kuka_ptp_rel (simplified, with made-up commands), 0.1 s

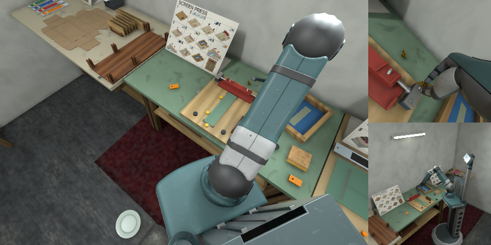R joints 54 40 108 -5 0, 415 -460 61, 0 0 -100, 59 -81 0, 2, tips 16 34 124, 16 58 125, 6 44 67. Torso joints 695. Base. Camera 2 149 766, 47 -18 -87, -35 -94 0

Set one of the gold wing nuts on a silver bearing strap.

PTP_REL {A1 0.10, A2 0.41, A3 -0.24, A4 -0.04, A5 0.21}
GRIP(0.0)
